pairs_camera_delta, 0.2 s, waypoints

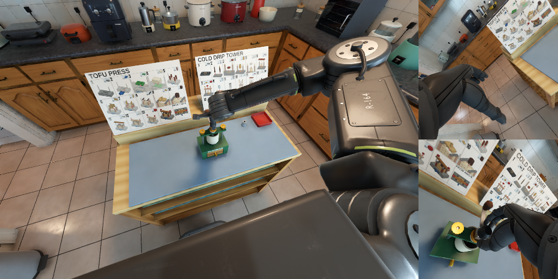R 17 -71 619, -1 59 81, -4 -81 59, 35, tips 13 15 105, 20 63 106, 5 63 105, -8 33 56, -18 33 50. L -547 125 253, 0 58 81, 29 78 -56, 81, tips 13 10 103, 18 -89 104, 3 -89 105, -11 -90 102, -24 -88 86. Base. Head -17 54. Camera 1465, 0 -58 -81

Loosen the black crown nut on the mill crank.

R: position x=-1 y=+1 z=+0 rotation rx=+0.4 ry=+20.9 rz=+27.8 grip=+1 thumb thumb_x=+0 thumb_y=-1 thumb_z=+0 middle middle_x=+0 middle_y=+0 middle_z=+0 ring ring_x=+0 ring_y=+0 ring_z=+0 little little_x=+0 little_y=+0 little_z=+0 | L: position x=-1 y=+0 z=+0 rotation rx=+0.0 ry=+0.0 rz=+0.0 | base forward=+0 left=+0 turn_left=+0.0
